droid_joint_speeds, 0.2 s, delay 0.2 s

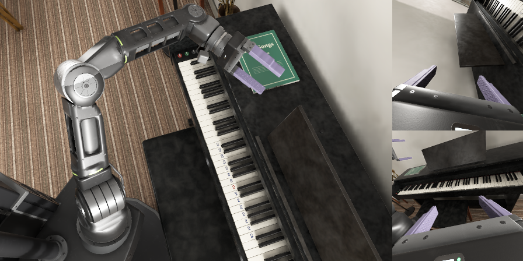R joints -30 -29 -23 146 34 40 98, 348 -39 959, 31 80 -51, 91 -41 -8, 110. L joints -25 -27 -91 84 43 71 -9, 301 673 1048, 96 -9 -27, -27 2 -96, 110. Torso joints 396. Camera 389 189 1762, -23 34 -91, 86 51 -3

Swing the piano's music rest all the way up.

[0.00, 0.00, 0.00, 0.00, 0.00, 0.00, 0.00, 0.00, -0.01, 0.00, -0.01, -0.01, 0.00, 0.01, 0.01, 0.00, 0.000]
